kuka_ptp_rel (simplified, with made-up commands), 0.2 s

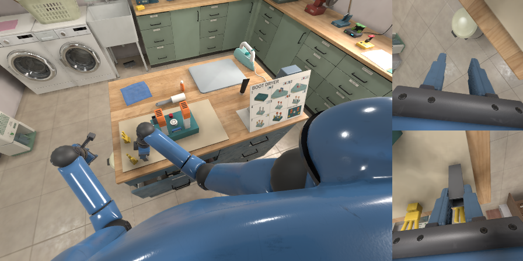R joints -34 21 83 15 -90 -46, 489 130 966, 4 34 -94, -99 14 0, 23. L joints 17 6 113 0 -89 108, 544 353 1036, 48 14 -87, -70 -53 -47, 40. Torso joints 798. Base. Camera 94 -25 1710, 49 -19 -85, -36 -93 0

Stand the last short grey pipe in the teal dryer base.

R: PTP_REL {A1 0.48, A2 1.65, A3 1.33, A4 0.13, A5 -3.02, A6 0.32}
R: GRIP(0.1)
L: PTP_REL {A1 0.01, A2 0.02, A3 -0.06, A4 0.01, A5 0.03, A6 -0.01}
